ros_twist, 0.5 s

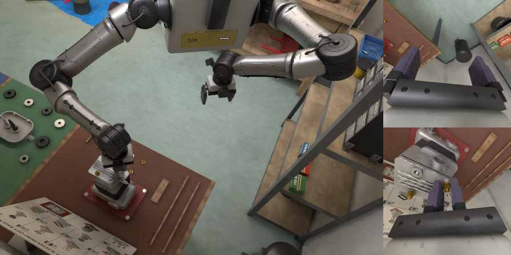R 441 -374 246, 0 0 -100, 0 100 0, 17. L 250 11 319, 0 0 -100, 0 100 0, 94. Base. Camera 877 -327 1164, -50 21 -84, 22 97 12

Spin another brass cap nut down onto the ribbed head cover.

right_twist: {linear: {x: 0.000, y: -0.001, z: 0.000}, angular: {x: 0.00, y: 0.00, z: 2.08}}
right_gripper: {position: 0.017}
left_twist: {linear: {x: 0.000, y: 0.000, z: 0.000}, angular: {x: 0.00, y: 0.00, z: 0.00}}
left_gripper: {position: 0.094}
cmd_vel: {linear: {x: 0.000, y: 0.000}, angular: {z: 0.000}}
